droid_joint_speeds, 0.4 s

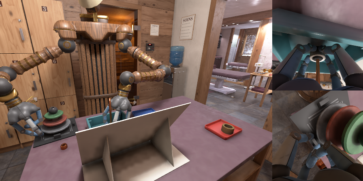R joints 82 64 -95 109 82 -86 0, 557 -385 32, -3 34 -94, 89 43 13, 54, tips 0 -31 181, -26 0 114, 0 43 179, -12 12 180. L joints 40 65 -93 107 64 -75 -46, 655 18 40, 13 -30 -94, 40 89 -23, 44, tips 0 17 178, 18 0 179, 3 -46 182, -46 2 183. Torso joints 372. Base. Camera 1294 -85 469, -89 32 -32, 34 94 1

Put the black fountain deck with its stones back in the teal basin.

[0.00, 0.00, 0.00, 0.00, 0.00, 0.00, 0.00, 0.80, 0.000, 0.000, 0.000, 0.000, 0.000, 0.000, 0.000, 0.000, 0.000, 0.000, 0.000, 0.000, 0.00, 0.00, 0.00, 0.00, 0.00, 0.00, 0.00, 0.61, 0.000, 0.039, -0.006, 0.032, -0.003, 0.001, 0.012, -0.075, 0.008, -0.077, 0.012, 0.009, 0.000, 0.000, 0.000, 0.000]
